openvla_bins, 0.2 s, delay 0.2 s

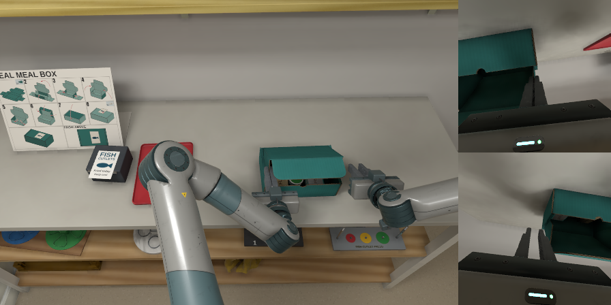R 396 50 1005, 1 -32 95, -100 3 2, 20. L 125 61 1026, -3 -58 82, -100 4 -1, 2. Base. Camera 972, -1 -61 -80

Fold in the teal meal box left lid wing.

116 102 132 92 129 128 40 128 128 128 128 128 128 0 128 128 128
